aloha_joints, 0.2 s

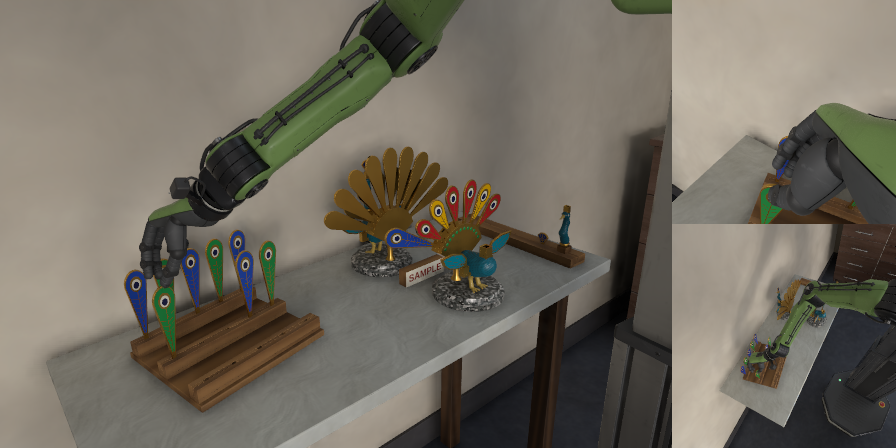R joints -27 55 87 -41 114, 362 -581 969, 36 0 -93, 28 -95 11, 17, tips 15 31 124, 23 63 126, 6 63 125, -10 40 66. Torso joints 927. Base. Camera 461 184 1317, -43 -82 -37, -87 49 -6
[-0.467, 0.963, 1.515, -0.718, 1.993, 0.18, 0.015, 0.031, 0.124, 0.023, 0.063, 0.126, 0.006, 0.063, 0.125, -0.010, 0.040, 0.066, 0.927, 0.000, 0.000, 0.000]

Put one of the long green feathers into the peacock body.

[-0.464, 0.960, 1.513, -0.719, 1.989, 0.17, 0.015, 0.031, 0.124, 0.023, 0.063, 0.126, 0.006, 0.063, 0.125, -0.010, 0.040, 0.066, 0.927, 0.000, 0.000, 0.000]
